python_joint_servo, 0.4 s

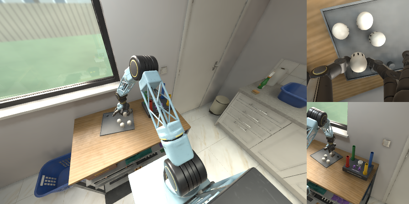R joints 2 51 16 95 -17 34 -41, 771 136 90, 4 6 -100, 45 89 7, 36, tips 0 -30 175, 30 116 164, 0 30 177, -30 115 164. Torso joints 583. Base. Camera 15 168 938, 65 -31 -69, -43 -90 0
arm.servo_j([0.027, 0.882, 0.278, 1.656, -0.294, 0.597, -0.712])
arm.gripper.move(0.036)
arm.move_thumb(0.000, -0.030, 0.175)
arm.move_index(0.030, 0.116, 0.164)
arm.move_middle(0.000, 0.030, 0.177)
arm.move_ring(-0.030, 0.115, 0.164)
torso.move(0.583)
base.move(0.000, 0.000, 0.000)

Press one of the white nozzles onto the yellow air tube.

arm.servo_j([0.067, 0.747, 0.325, 1.660, -0.254, 0.735, -0.744])
arm.gripper.move(0.021)
arm.move_thumb(0.000, 0.004, 0.161)
arm.move_index(0.030, 0.103, 0.173)
arm.move_middle(0.000, -0.020, 0.152)
arm.move_ring(-0.030, 0.103, 0.173)
